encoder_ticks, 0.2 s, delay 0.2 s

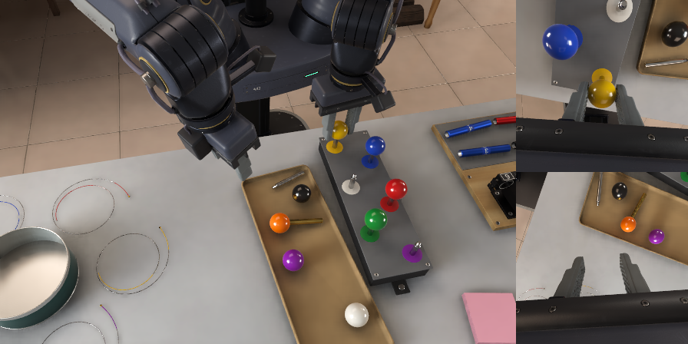R joints 35 37 56 78 -36 88 -90, 498 -245 180, -9 21 -97, 93 37 -1, 45. L joints -36 42 -4 95 -17 56 42, 428 -18 84, 0 0 -100, -4 -100 0, 34. Torso joints 429. Camera 870 -350 664, -56 22 -80, 37 93 0
2452,2471,2684,2935,1633,3050,1021,45,1638,2521,2007,3129,1849,2684,2528,34,429

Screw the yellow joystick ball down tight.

2452,2471,2684,2935,1633,3050,1021,45,1738,2525,2149,3129,1744,2710,2007,0,429
